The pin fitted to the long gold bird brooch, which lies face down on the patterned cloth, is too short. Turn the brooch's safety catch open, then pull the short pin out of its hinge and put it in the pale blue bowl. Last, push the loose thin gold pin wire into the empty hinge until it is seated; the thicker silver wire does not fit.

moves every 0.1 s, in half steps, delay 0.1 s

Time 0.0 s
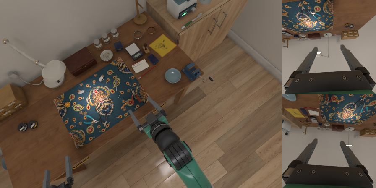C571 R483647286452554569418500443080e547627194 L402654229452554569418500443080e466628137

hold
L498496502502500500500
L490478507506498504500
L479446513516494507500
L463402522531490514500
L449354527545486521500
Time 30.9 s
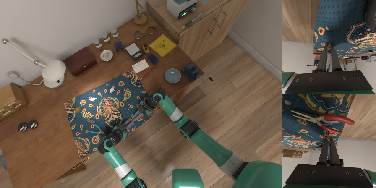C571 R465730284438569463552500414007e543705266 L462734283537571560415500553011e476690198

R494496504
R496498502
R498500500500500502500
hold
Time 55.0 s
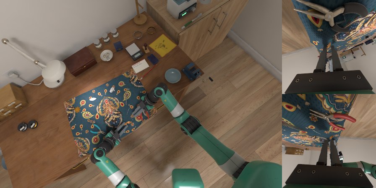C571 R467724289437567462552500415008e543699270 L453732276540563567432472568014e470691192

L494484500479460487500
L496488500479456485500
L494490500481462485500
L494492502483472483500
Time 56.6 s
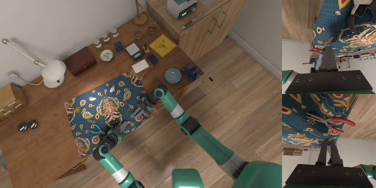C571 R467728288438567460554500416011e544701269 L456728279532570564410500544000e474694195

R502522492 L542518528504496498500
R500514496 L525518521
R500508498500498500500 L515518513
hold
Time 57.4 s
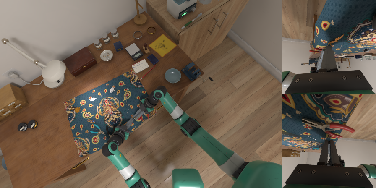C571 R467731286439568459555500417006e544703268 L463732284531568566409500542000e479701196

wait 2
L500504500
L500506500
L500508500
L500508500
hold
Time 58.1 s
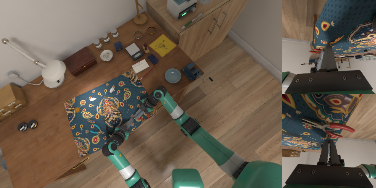C571 R467731286439568459555500417006e544703268 L463733284531568566409500542000e479701196

L500504500
hold
hold
hold
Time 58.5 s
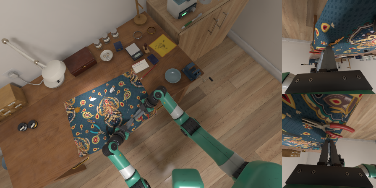C571 R467731286439568459555500417006e544703268 L463734284531568566409500542000e479701196

hold
hold
L500502500
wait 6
R500504496500504500500
R498508494500506500500
R498510494
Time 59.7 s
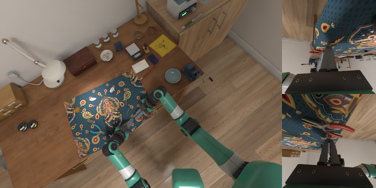C571 R467731286439568460555500417006e544703268 L463734284531568566409500542000e479701196

R498508496500504500500
R498504498
hold
hold
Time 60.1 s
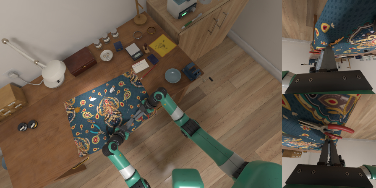C571 R467733286438568461553500415006e544705267 L463734284531568566409500542000e479701196

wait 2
R500502500
R500504500
R500506500
hold
R500504500
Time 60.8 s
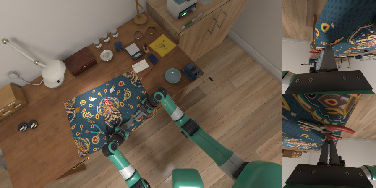C571 R467733286438568461553500415006e544706267 L463734284531568566409500542000e479701196

R500504500500500500497
hold
hold
R502504500500500498508 L500502498
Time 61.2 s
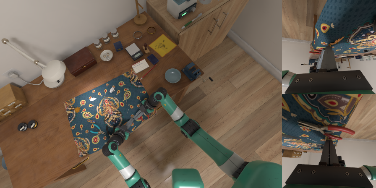C571 R467733286438568461553500415000e544706267 L463734284531568566409500542000e479701196

hold
hold
hold
hold
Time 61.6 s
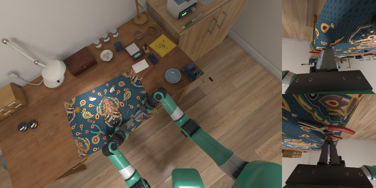C571 R467733286438568461553500415006e544705267 L463734284531568566409500542000e479701196

hold
hold
hold
R500504500500500500495
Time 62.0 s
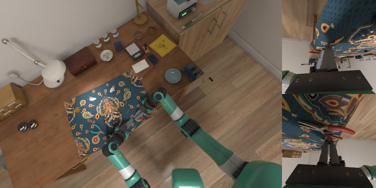C571 R467733286438568461553500415006e544705267 L463734284531568566409500542000e479701196

hold
hold
hold
hold
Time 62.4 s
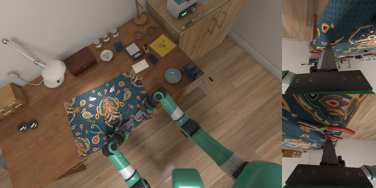C571 R467733286438568461553500415000e544705267 L463734284531568566409500542000e479701196

hold
hold
hold
hold
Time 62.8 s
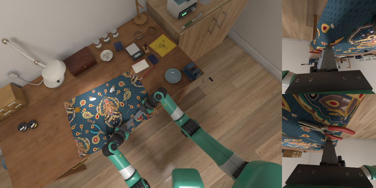C571 R467733286438568461553500415000e544705267 L463734284531568566409500542000e479701196

hold
hold
R502500498
R502498498
R502494498
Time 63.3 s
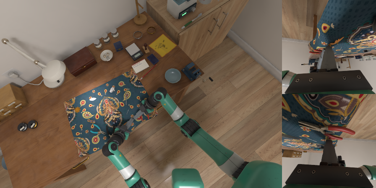C571 R467733286438568461553500415000e544705267 L463734284531568566409500542000e479701196

R500494500500500498510
R500494500500500500509
L500502500
hold
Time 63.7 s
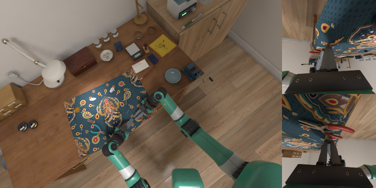C571 R467733286438568461553500415008e544705267 L463734284531568566409500542000e479701196

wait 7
L498498500
L496494502
L494494504
L492494504
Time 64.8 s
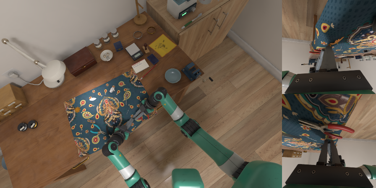C571 R467733286438568461553500415008e544705267 L463733284531568566409500542000e479701196

L492496504
hold
hold
hold
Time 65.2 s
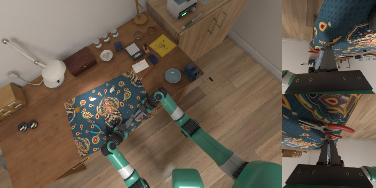C571 R467733286438568461553500415008e544705267 L462733285531568566409500543000e478699197

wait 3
L498500504
L498502504
L498504504
L500506502
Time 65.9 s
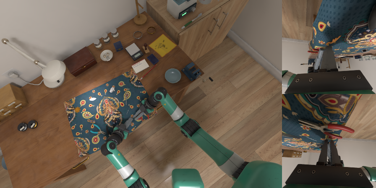C571 R467733286438568461553500415008e544705267 L461733285531568566409500542000e478698197

hold
L500504500
hold
L500502500
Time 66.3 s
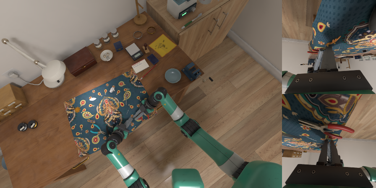C571 R467733286438568461553500415008e544705267 L461733285531568566409500542000e478698197

hold
hold
hold
hold
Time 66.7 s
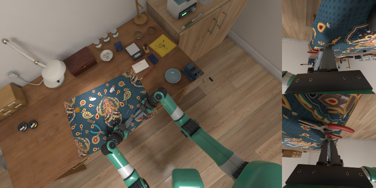C571 R467733286438568461553500415008e544705267 L461734285531568566409500542000e478698197

hold
hold
hold
hold
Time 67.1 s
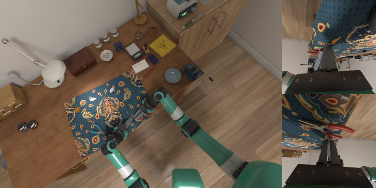C571 R467733286438568461553500415008e544705267 L461734285531568566409500542000e478698197

hold
hold
R498500498500512500500 L500498500
R498500498500522500500 L502494500
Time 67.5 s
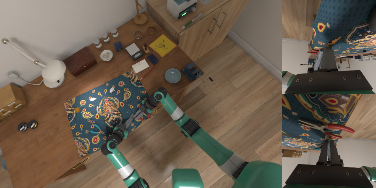C571 R467733286438568461553500415008e544705267 L461734285531568566409500542000e478698197

R498502496500524500500 L504494500
R500500498500518500500 L506496498
hold
R500500500
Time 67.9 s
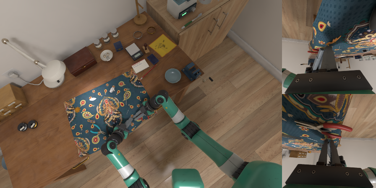C571 R467733285434568468544500410008e546710264 L462733285531568566409500542000e478698197

L502502500
hold
L502504500
L500504500
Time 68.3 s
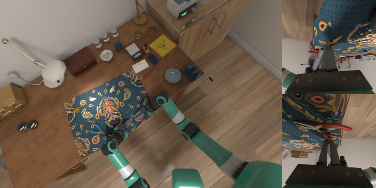C571 R467733285434568469542500409008e546711264 L462733285531568566409500542000e479699197

L500504500
hold
L500502500
hold
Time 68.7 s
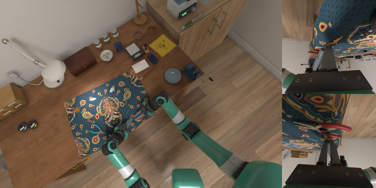C571 R467733285434568469542500409008e546711264 L462734285531568566409500542000e479699197

hold
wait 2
L500498500
L500496500
hold
